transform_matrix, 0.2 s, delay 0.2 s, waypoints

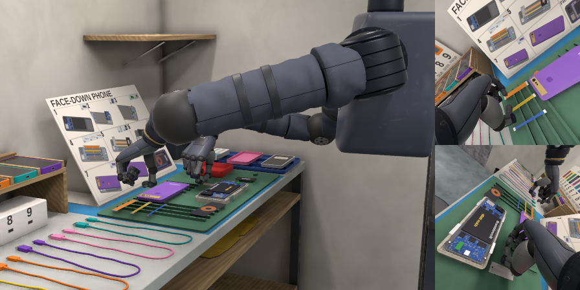R 506 -223 869, 1 2 -100, 21 98 2, 0, tips 17 35 107, 19 55 108, 7 44 64, -10 41 58, -22 41 52. L 595 9 914, 0 0 -100, -99 15 0, 11, tips 18 -28 106, 18 -65 107, 6 -43 74, -10 -40 66, -21 -39 59. Base. Camera 54 1215 1291, 27 -94 -20, -96 -27 0
right matrix: -0.978 0.207 0.005 0.506 0.207 0.978 0.022 -0.223 -0.001 0.023 -1.000 0.869; gripper: 0.000; thumb: 0.017 0.035 0.107; index: 0.019 0.055 0.108; middle: 0.007 0.044 0.064; ring: -0.010 0.041 0.058; little: -0.022 0.041 0.052
left matrix: -0.146 -0.989 0.002 0.595 -0.989 0.146 0.003 0.009 -0.003 -0.002 -1.000 0.914; gripper: 0.011; thumb: 0.018 -0.028 0.106; index: 0.018 -0.065 0.107; middle: 0.006 -0.043 0.074; ring: -0.010 -0.040 0.066; little: -0.021 -0.039 0.059
base: 0.000 0.000 0.000

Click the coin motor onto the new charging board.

right matrix: -0.976 0.216 0.002 0.502 0.216 0.976 0.019 -0.226 0.002 0.019 -1.000 0.896; thumb: 0.018 0.038 0.105; index: 0.020 0.052 0.106; middle: 0.007 0.045 0.064; ring: -0.010 0.041 0.057; little: -0.021 0.041 0.052
left middle: 0.006 -0.044 0.074; little: -0.021 -0.039 0.060
